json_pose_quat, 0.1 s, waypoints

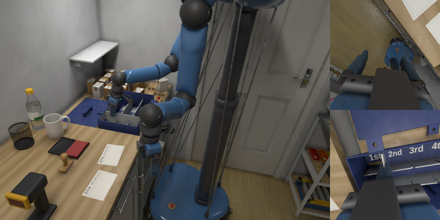R 477 113 917, 21 0 -98, 0 -100 0, 3. L 160 510 1000, 0 0 -100, 56 -83 0, 94. Base. Camera 11 1117 1639, 14 -83 -53, -98 -21 6
{"right": {"position": [0.477, 0.113, 0.917], "rotation": [0.000, 0.995, -0.001, 0.105], "gripper": 0.003}, "left": {"position": [0.160, 0.510, 1.000], "rotation": [0.000, 0.955, 0.295, -0.001], "gripper": 0.094}, "base": [0.000, 0.000, 0.000]}

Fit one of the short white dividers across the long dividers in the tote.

{"right": {"position": [0.477, 0.113, 0.887], "gripper": 0.000}}
